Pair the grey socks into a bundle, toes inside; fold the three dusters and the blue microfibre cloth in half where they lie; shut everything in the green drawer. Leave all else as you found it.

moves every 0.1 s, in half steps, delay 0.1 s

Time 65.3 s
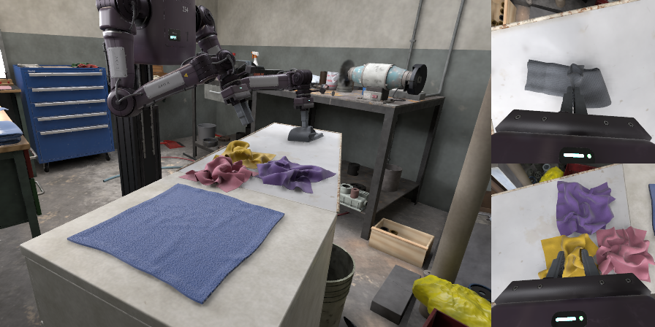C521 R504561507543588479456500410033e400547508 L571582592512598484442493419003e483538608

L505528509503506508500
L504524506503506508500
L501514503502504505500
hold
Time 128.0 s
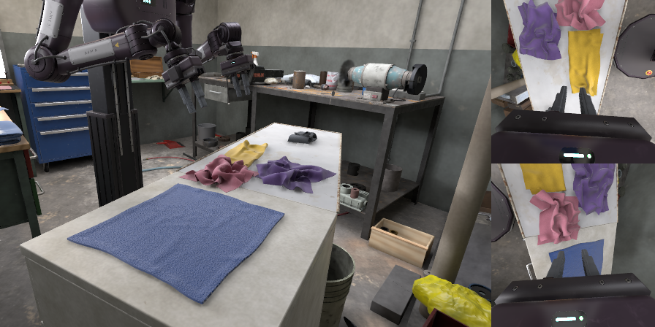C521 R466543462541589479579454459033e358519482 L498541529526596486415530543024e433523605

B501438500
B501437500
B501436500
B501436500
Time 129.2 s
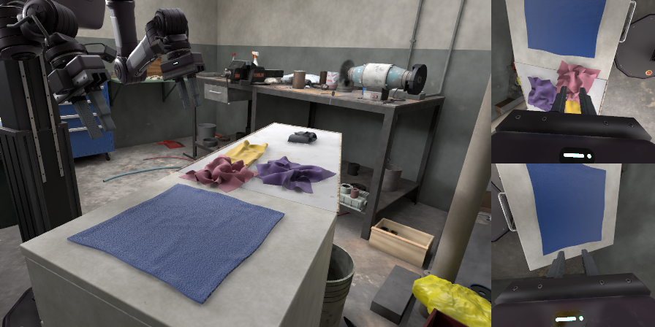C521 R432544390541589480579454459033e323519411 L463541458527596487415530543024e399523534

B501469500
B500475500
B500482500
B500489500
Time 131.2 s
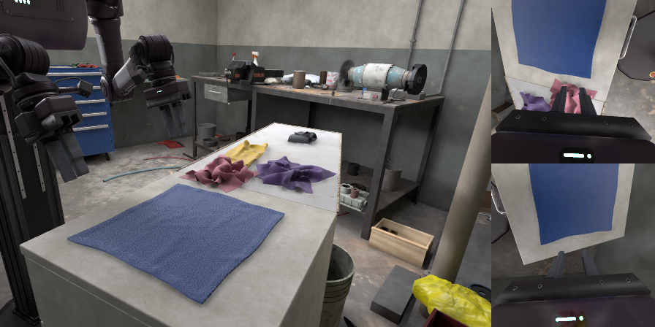C521 R426561377541589479579454459033e315533395 L457558445526596487415530543024e391537519

R499538502e502540501 L499536502e501540496
R498536499e504540501 L499536502e501540496
R497536501e502542501 L497536501e501540498
R499538502e502542501 L497538501e501542498
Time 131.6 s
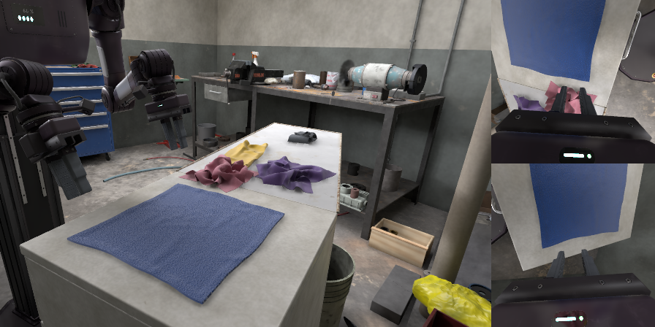C521 R426569377541589479579454459033e315541395 L457567445526596487415530543024e391545519

R497538501e504542501 L497538501e501542496
R497534501e503544503 L500534500e502542494
R497524501e507542505 L500524500e505540493
R499512502e506526502 L499512502e502524494
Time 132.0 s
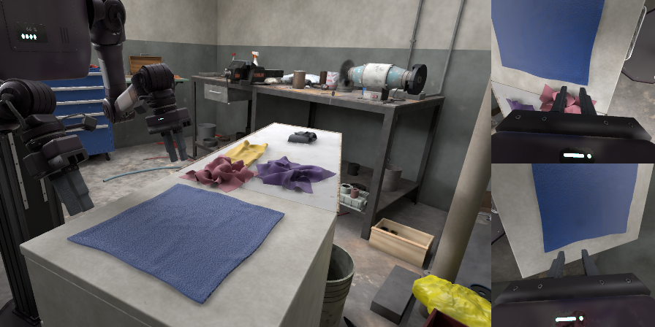C521 R425578377541589479579454459033e316551395 L457575445526596487415530543024e391555519

hold
hold
hold
hold
R492512503506500511494 L497516501503500508503
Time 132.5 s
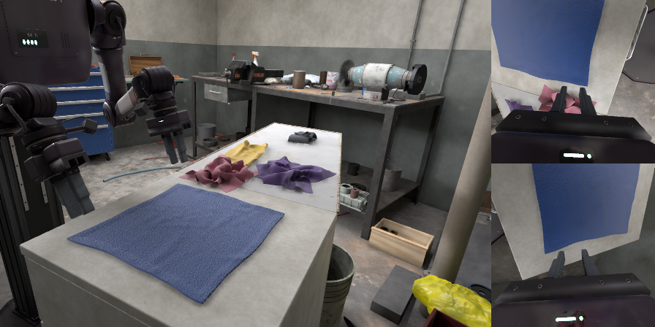C521 R426578377541589479579454459033e316554395 L457576445526596487415530543024e391558518

R484524509512502524500 L499530502507502516500
R483528511512502529500 L502534501509502516500
R486526509512502529500 L500532500509502516500
R486524508515502527500 L499530502509502516500
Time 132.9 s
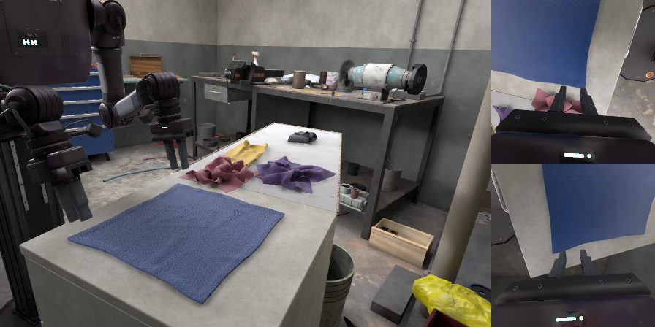C521 R423583379528595486584469456027e323556403 L457581445518598491413520545027e390558513

R486522508515502527500 L497528503508504518500
R489520506513502527500 L499526502508502518500
R494520504511502526500 L499524502509502516500
R497520503509502516500 L499522502
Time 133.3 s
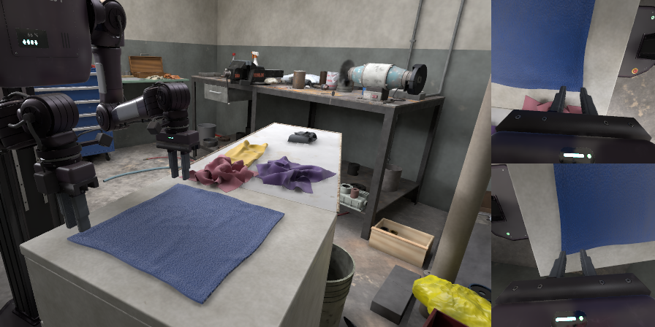C521 R421588380508600496588492452027e333558407 L457588445504600497412505547027e391559505

R497520501 L497520501501500503500
R497520501 L497520501
R497518501 L497518501
R498514499 L497514501
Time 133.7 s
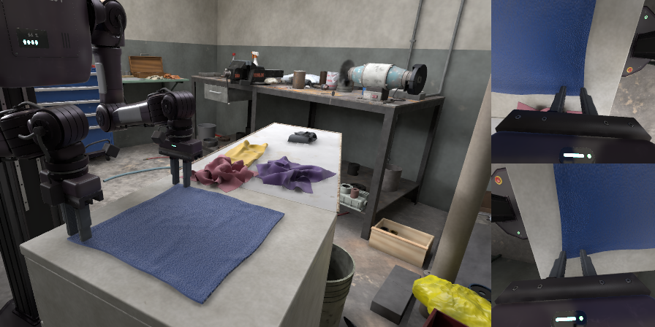C521 R421593381500600500587500451027e336559407 L458593445500600500412500548027e391559504

R500510500 L500510500
hold
hold
hold
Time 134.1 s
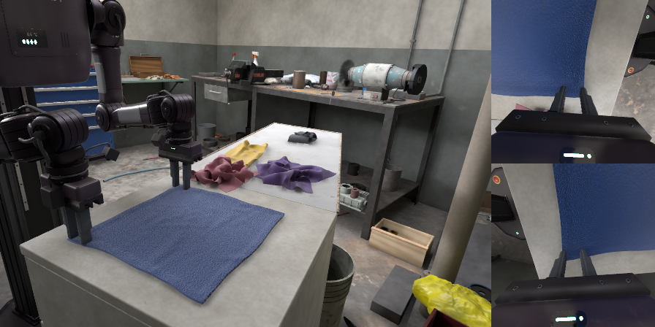C521 R421594381501600500587499451026e336558407 L458594445500600499412500548027e391559504

R498506499499500502497 L497506501502500501497
hold
hold
hold
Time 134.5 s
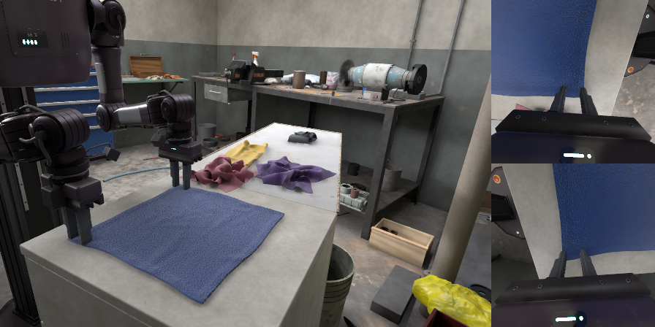C521 R421594381500600500587500451024e336559407 L458594445500600500412500548026e392559504

R497504501500500500497 L497506501500500500497
hold
R497506501500500500497 L497506501500500500497
hold
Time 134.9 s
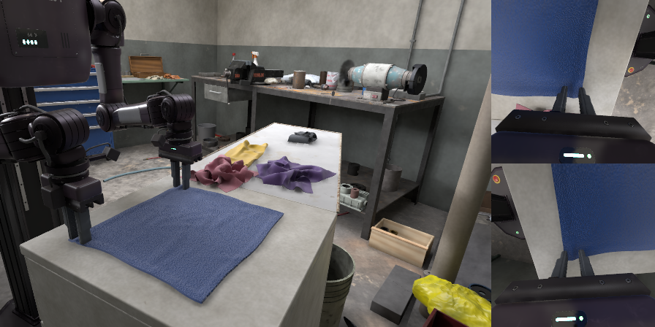C521 R421594380500600500587500451019e336559407 L458594445500600500412501548019e392559504

R497504501500500500497 L497506503501500503497
hold
R497506501499500502497 L497506501500500500497
hold
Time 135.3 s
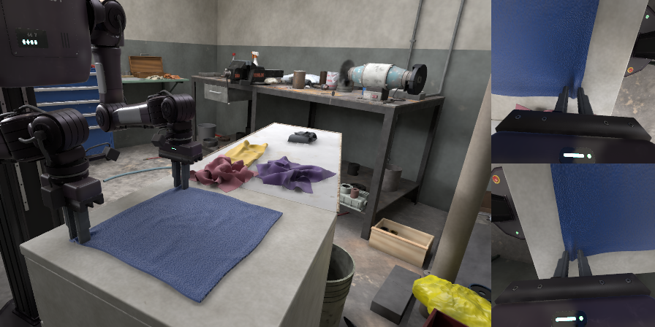C521 R421594381501600500587499451013e336559407 L458594445500600500412500548014e392559504

R497504501500500500497 L497506501502500501497
hold
R498506499502500501497 L497506501500500500497
hold
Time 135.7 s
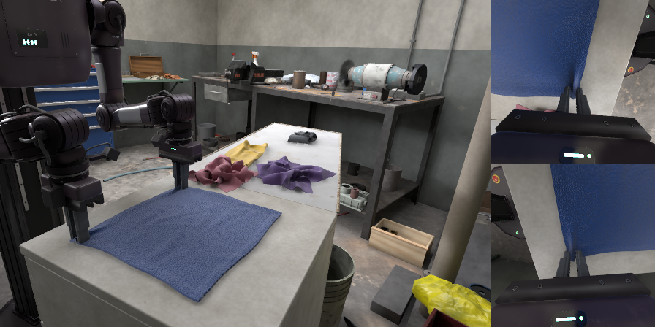C521 R421594381501600500587499452007e336559407 L458594445500600500412500548007e392559504

R497504501500500500497 L497506503500500500497
hold
hold
R500490500497500497500 L499490502499500497500
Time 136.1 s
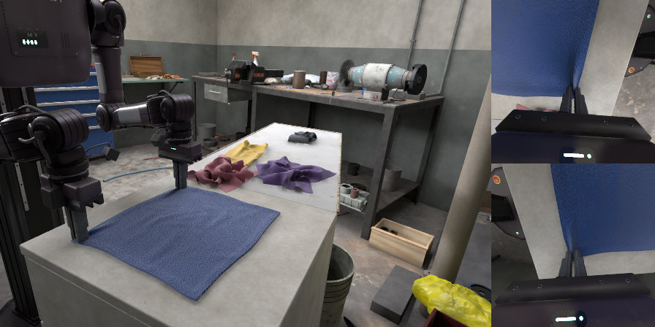C521 R421594381501600500587500452004e336559407 L458594445501600500412501548005e392559504

R501476498496500494500 L502476501496500494500
R503464499495500491500 L503466499495500491500
R503460499495500490500 L503460499495500490500
R505460498495500490500 L505460498495500490500
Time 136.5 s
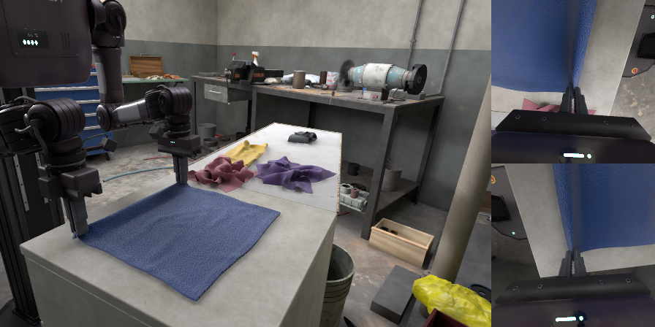C521 R422587380507600497587493452004e335559407 L458587445506600496412507548005e391559506

R509460495495500490500 L510460495495500490500
R514458492494500489500 L516458493495500490500
R519456490492500486500 L519454490494500487500
R524454488492500486500 L522452487492500486500
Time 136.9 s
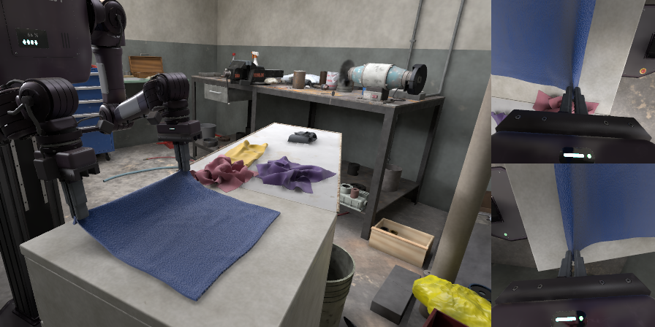C521 R424579379514599493586485452004e335559406 L461580443513599493413515547004e393559506

R527452485492500486500 L527452485492500486500
R531456482492500486500 L532456485493500484500
R535460482492500486500 L535462482493500484500
R538466480495500490500 L538468480494500489500
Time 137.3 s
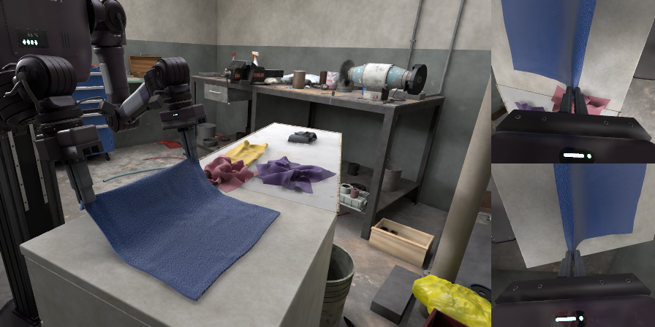C521 R431570375524596487584473453004e339559402 L468570440524596488416527546004e398558505

R540472479497500492500 L540472479
R544476476498500495500 L545474479497500497500
R549478474497500497500 L548478476498500495500
R551482473498500495500 L551482473498500495500
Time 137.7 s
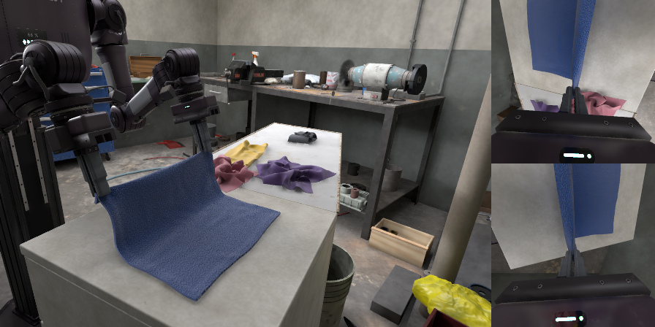C521 R440564370528595485583468454004e349558399 L477564434528595485417532545004e405557499

R551484475498500495500 L551484475498500495500
R530490484 L529490486
R509496495 L508494497
L497496501
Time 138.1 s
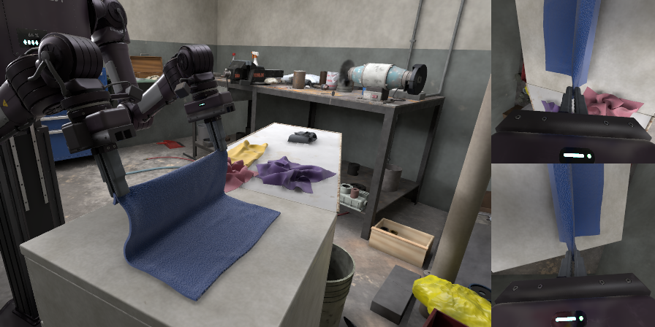C521 R450561365530594484582466454004e358556396 L486562430530594484417534545004e412555493

hold
R497498501
hold
hold
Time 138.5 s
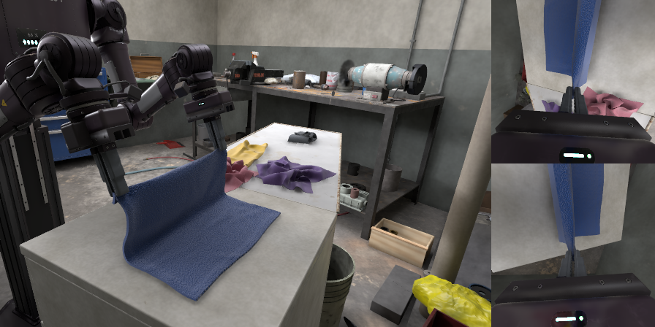C521 R449561365530594484582466455004e358556396 L486561430530594484418534545004e412555493

hold
hold
hold
hold
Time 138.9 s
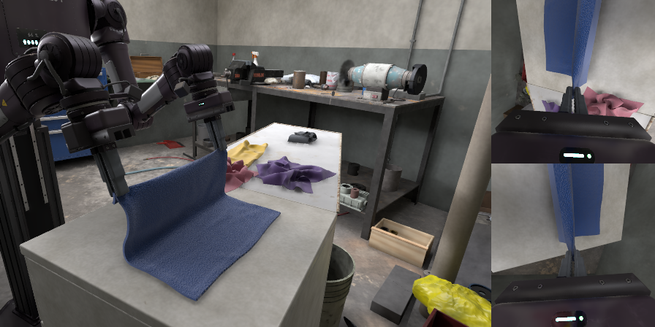C521 R449561365530594484582466455004e358556396 L486561430530594484418534545004e412555493

hold
R521504489501500503500 L521506489501500503500
R543510478502500505500 L543510478504500506500
R551516475503500508500 L551516473503500508500
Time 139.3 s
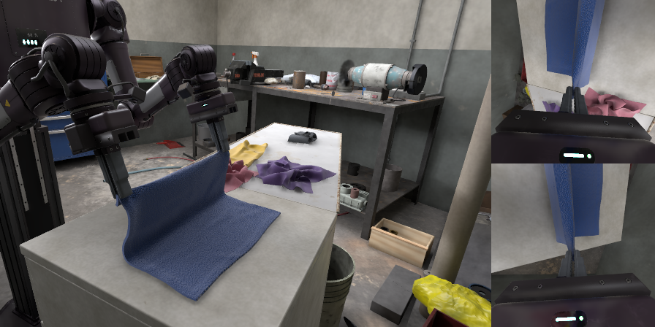C521 R452562363529595485583467454004e360556396 L489562428529595485417532545004e414554492

R546518475503500508500 L549518474503500508500
R538518479504500506500 L540518479504500506500
R533520481504500506500 L535518482504500506500
R533524483503500508500 L533524483503500508500
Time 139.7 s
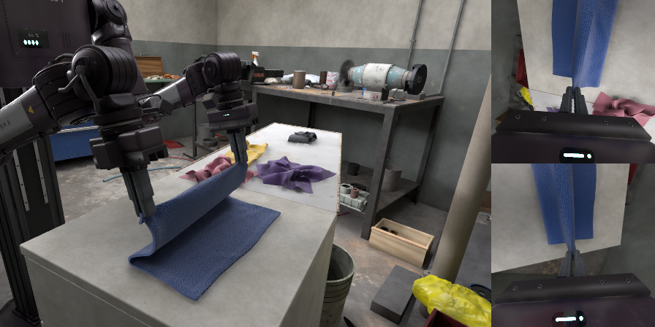C521 R463567358523597488585474453004e371551393 L500567422523597489415525546004e422549484

R533530483505500510500 L533530483505500510500
R532536485505500510500 L532538485505500510500
R529538486505500510500 L529540486505500510500
R522538487506500511500 L524538488505500510500
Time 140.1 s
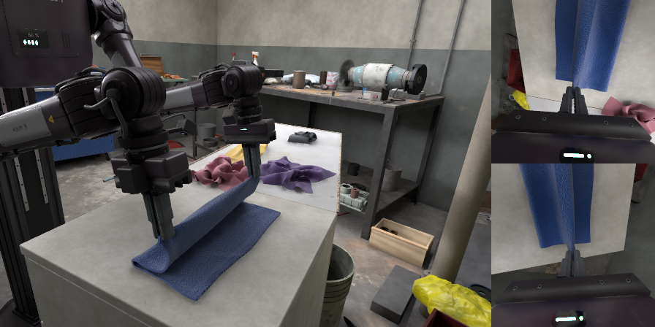C521 R470574354515599492586483453004e379546389 L507574418515599492413517547004e429543478

R519536490506500511500 L519536490505500510500
R516534491503500508500 L514534492505500509500
R514532491503500508500 L514532492505500509500
R512532492503500508500 L513530494503500508500
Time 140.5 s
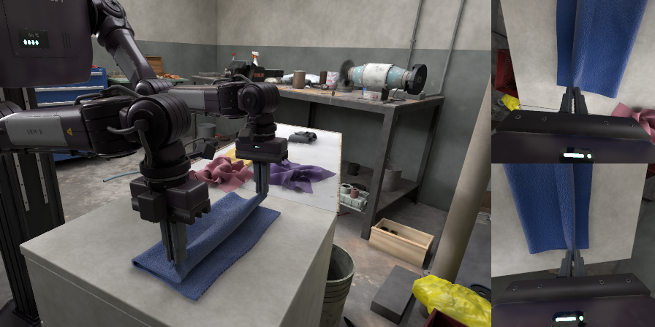C521 R475583351507600496587492452004e386541387 L512583415507600497413508548004e435536473

R509530495503500508500 L510530495504500506500
R506528496503500508500 L506530496504500506500
R505524498502500505500 L503524497502500507500
R501514498501500503500 L500512500500500504500
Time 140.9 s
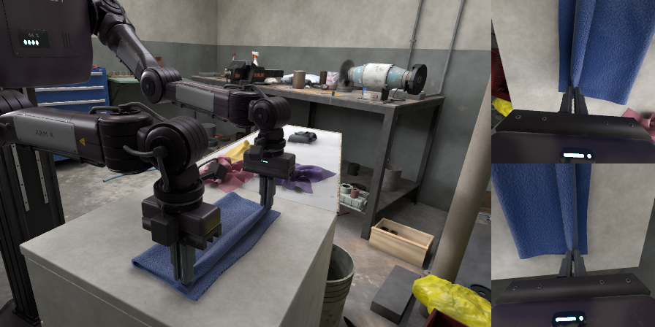C521 R477590349501600499588499452004e391535384 L514590414501600500412501548004e441527470

hold
hold
L496500505
hold
